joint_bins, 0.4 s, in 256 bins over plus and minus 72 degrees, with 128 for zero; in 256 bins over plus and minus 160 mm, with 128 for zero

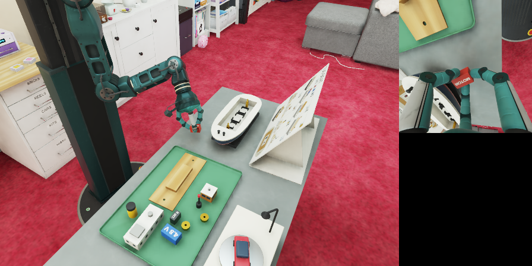R joints -48 -3 117 -43 -94 -104, 362 182 844, 18 10 -98, -81 58 -9, 25, tips 0 -21 152, 17 10 151, -19 11 152. Torso joints 700. Base. Camera 902 -424 1516, -48 58 -66, 76 65 1

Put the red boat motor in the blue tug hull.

118 121 133 120 172 130 18 128 130 127 126 127 127 130 126 126 128 128 128 128
